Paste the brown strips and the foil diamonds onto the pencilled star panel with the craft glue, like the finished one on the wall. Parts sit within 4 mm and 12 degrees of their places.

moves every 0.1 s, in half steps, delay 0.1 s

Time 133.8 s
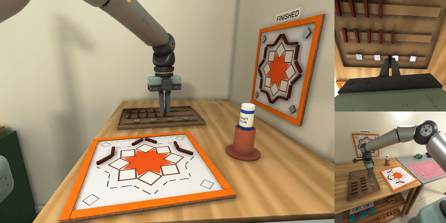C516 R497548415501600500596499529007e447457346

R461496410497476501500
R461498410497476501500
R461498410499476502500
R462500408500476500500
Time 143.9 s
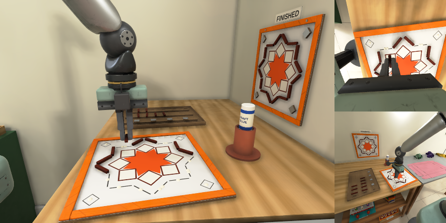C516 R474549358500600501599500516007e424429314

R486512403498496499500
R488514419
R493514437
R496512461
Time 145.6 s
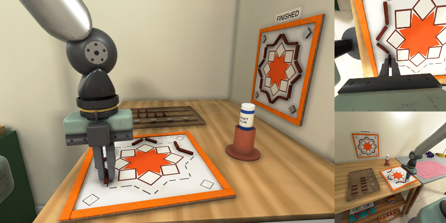C516 R471556332500600500598500519007e420427306

hold
hold
hold
R500500500500500500511
hold
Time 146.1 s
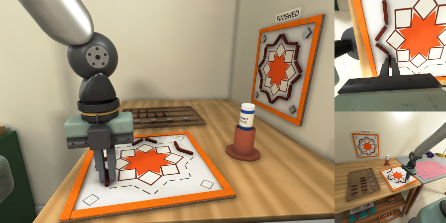C516 R471557332500600500598500519007e421427306

hold
hold
R500494500
R500480500
R504472514500500500506
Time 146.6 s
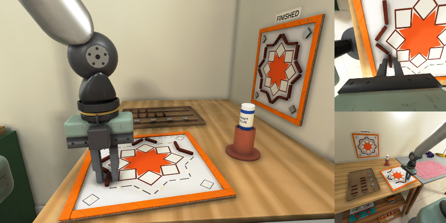C516 R471557332500600500598500519018e421427306

R510472541
R517478566
R522482584
R523488593
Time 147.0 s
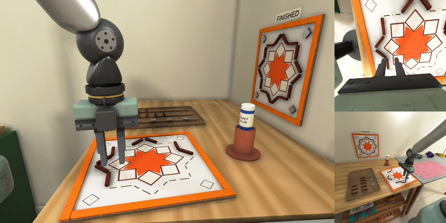C516 R473551340500600500598500519024e420427308

R524490598
R526492598
R526494596
R524494596
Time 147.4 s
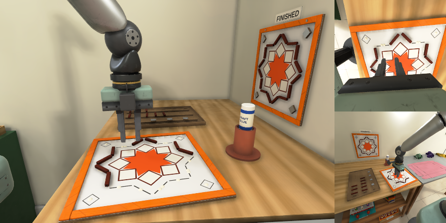C516 R479548362500600499598500519024e427431316

R524494596
R524496598
R524500596
R526500596
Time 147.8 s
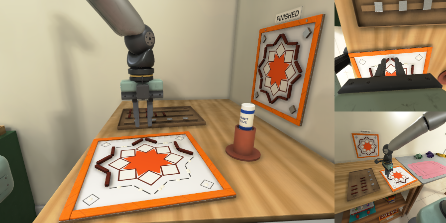C516 R484547383500600499598500519024e435438326

R526500596
R524502598
R524504598
R524506596
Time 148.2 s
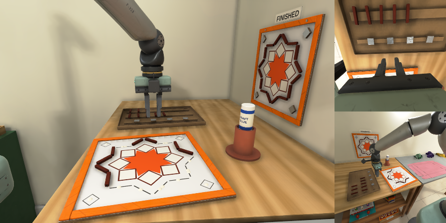C516 R489547405500600499598500519024e442448339

R524508596
R523510587
R519514571
R514514548
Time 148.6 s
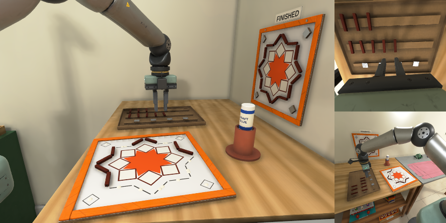C516 R495549425500600499598500519024e447463354

R508512528
R504508514
hold
hold
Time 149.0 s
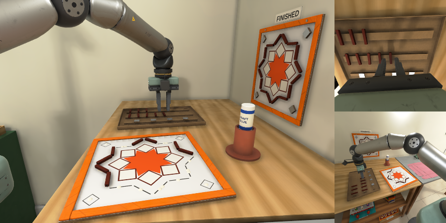C516 R497552433500600499598500519024e448471360

hold
hold
hold
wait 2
R500514500502502501500
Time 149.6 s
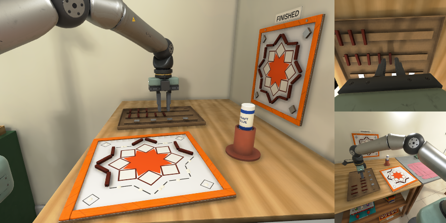C516 R497552433500600500598500519024e448471360

R501526503502504501500
R502520501
R499508502
hold
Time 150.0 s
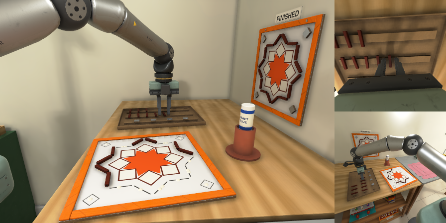C516 R497555433500600501598500518024e449473360

R500502500
R501500498500500500482
hold
R500500500
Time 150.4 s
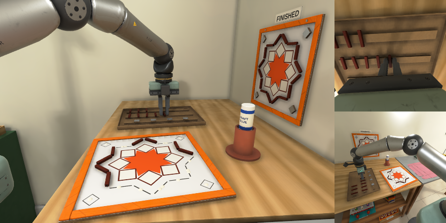C516 R497556433500600501598500518007e449473360

hold
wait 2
R500488500
R499478496500502500500
R494474473500508500500
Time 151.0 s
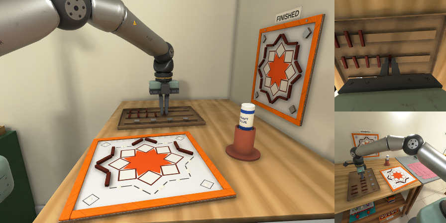C516 R497554433500600501598500517007e448472360

R490476444498518499500
R488480425500528500500
R486488418500532500500
R485490415500534500500
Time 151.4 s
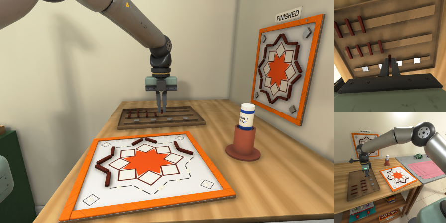C516 R495549420501600500600499501007e446461352

R484492417499536502500
R485494415499536502500
R486496418500536500500
R486498418500536500500
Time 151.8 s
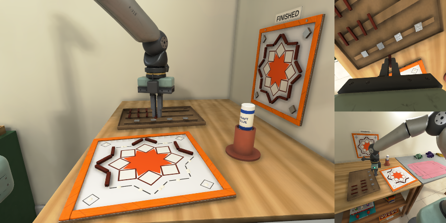C516 R491548401500600500597500474007e441448341

R486498418499534502500
R486498418499534502500
R485498420500536500500
R485500420498536499500
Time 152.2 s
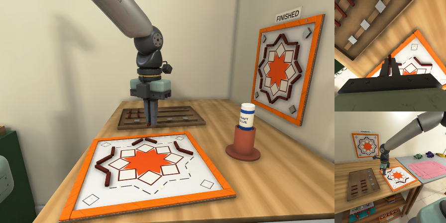C516 R488548383500600501586500449007e435439332

R485502420497534501500
R485502420499534502500
R486502418500536500500
R486502418500536500500
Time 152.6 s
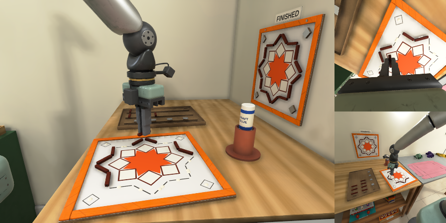C516 R485548365500600500569500428007e429433324

R485504420500536500500
R488506419500536500500
R485506420499534502500
R486508418499534502500
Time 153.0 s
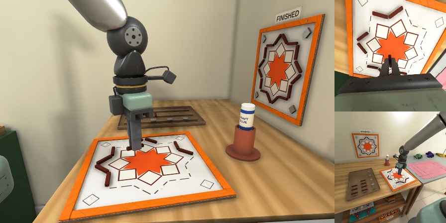C516 R482549347500600501546500411007e423429318

R485510420500534500500
R488512431500530500500
R490514444498524499500
R494512465498514499500
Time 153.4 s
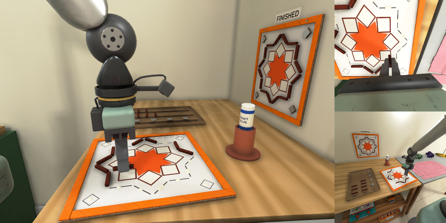C516 R479551331500600501524501403007e420427313

R498510480500506500500
R499508491
hold
hold
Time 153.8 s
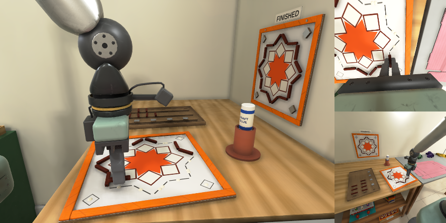C516 R478553327500600500519500402007e420427311

hold
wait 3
R502510501
R502522501
R502520501497502501500
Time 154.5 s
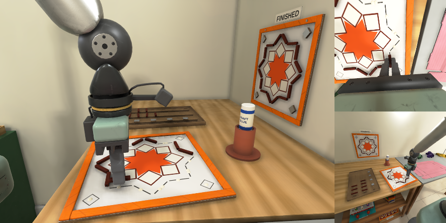C516 R478554327500600500519500402007e421427312

R500512500
R500506500500500500500
hold
hold
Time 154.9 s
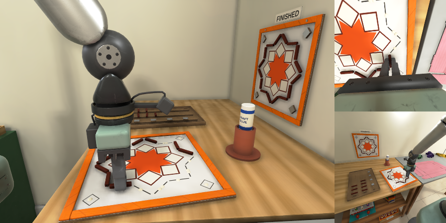C516 R479557327500600500519500402007e423428313

R500500500
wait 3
R500500500500500500511
hold
hold
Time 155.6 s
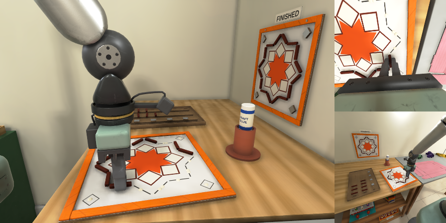C516 R479557327500600500519500402019e423428313

hold
R500496500
R501484498
R500474508500496500506
R499474535500488500500
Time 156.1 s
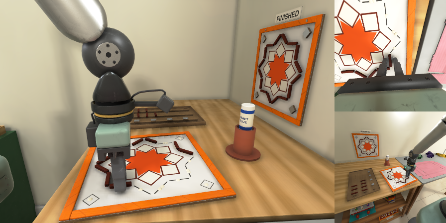C516 R479556327500600500519500402018e422428312

R499478565500480500500
R500482586500472500500
R500486594500468500500
R501490597500466500500
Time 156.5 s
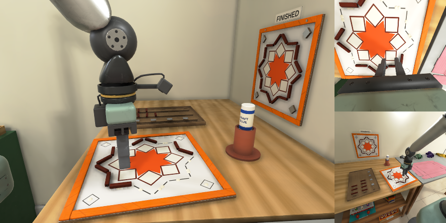C516 R478550340500600500533500405024e420427315

R499492596502464501500
R500494594502464501500
R500494594500466500500
R500496594500466500500
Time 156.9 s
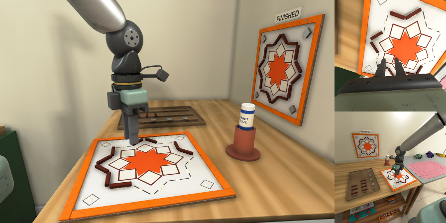C516 R478549361500600500557500418024e423430322

R500496594501466498500
R500498592501466498500
R498498592502466501500
R498498592502464501500
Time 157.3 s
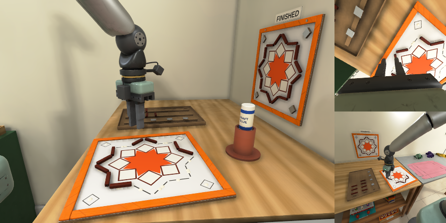C516 R478548382501600500576499435024e428434330

R500498592500464500500
R500500592500466500500
R500502592500466500500
R498502592500466500500
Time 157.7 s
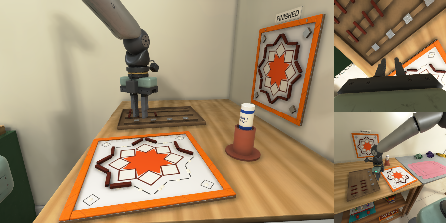C516 R478547402500600500591500458024e433442340

R498504592502466501500
R500504592503466499500
R500504592501466498500
R500508594500464500500
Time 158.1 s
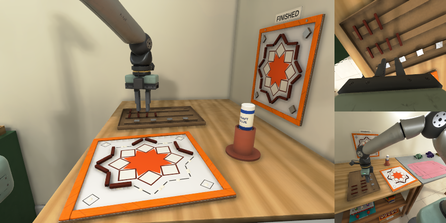C516 R478548423500600500599500484024e438452351

R500510588500468500500
R500512573501474498500
R500512554503480499500
R501512532502488501500
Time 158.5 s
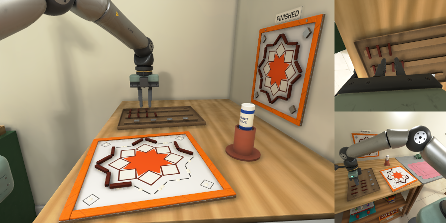C516 R478550442500600499600500508024e440466364

R499510516
R500506508
hold
hold
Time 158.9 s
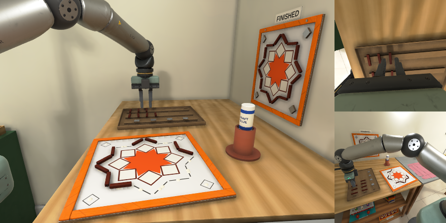C516 R478552447500600500599500513024e440471367

hold
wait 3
R499512502
R501522503
R501518503
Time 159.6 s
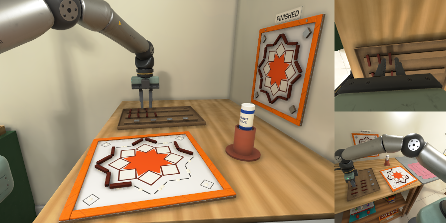C516 R478553447500600500599500513024e440472367

R499508502
hold
hold
R500500500499500497482
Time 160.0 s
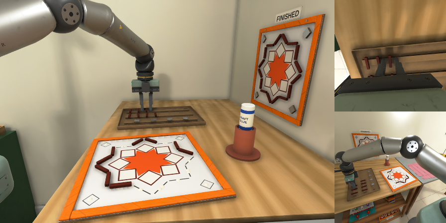C516 R478556447500600500599500513024e441473368

hold
R500500500500500500500
hold
hold
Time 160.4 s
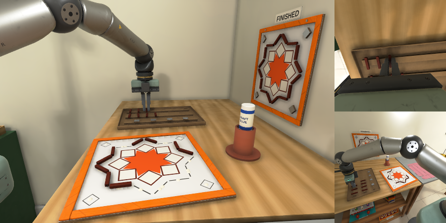C516 R478556447501600500599499513007e440473368

hold
R500488500
R499478496500498500500
R501474469500494500500
